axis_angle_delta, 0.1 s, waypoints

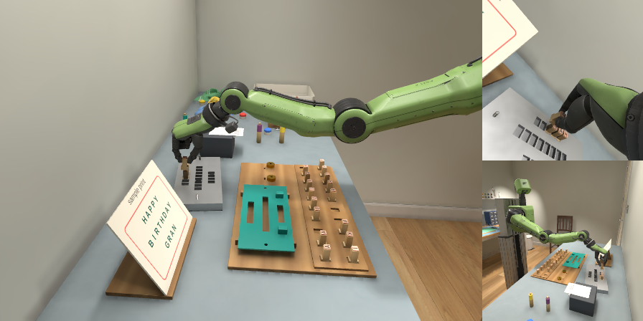R 797 -251 91, 16 -20 -97, 99 8 15, 2, tips 15 35 124, 16 57 126, 7 45 63, -11 43 56. Base. Camera 634 582 482, 1 -91 -42, -100 -2 3

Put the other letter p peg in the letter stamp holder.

position: 0.0 -0.1 -3.4; rotation: 0.09 -0.46 -0.88 0.1; gripper: 0.1; thumb: 0.2 1.4 -0.5; index: 0.2 -1.3 -0.5; middle: 0.0 0.0 0.0; ring: 0.0 0.0 0.0
base: 0.0 0.0 0.0
